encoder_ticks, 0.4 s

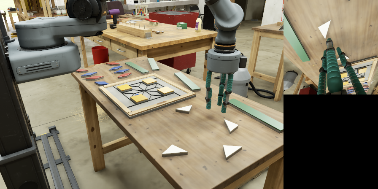R joints 23 12 58 85 -11 42 18, 557 -305 66, 0 0 -100, -89 -45 0, 45. Torso joints 882. Base. Camera -17 -776 451, 44 79 -43, 86 -50 -4
2307,2184,2713,3020,1924,2527,2251,45,882,0,0,2048

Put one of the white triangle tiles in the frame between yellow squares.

2366,2166,2802,2846,1890,2625,2197,46,882,0,0,2048
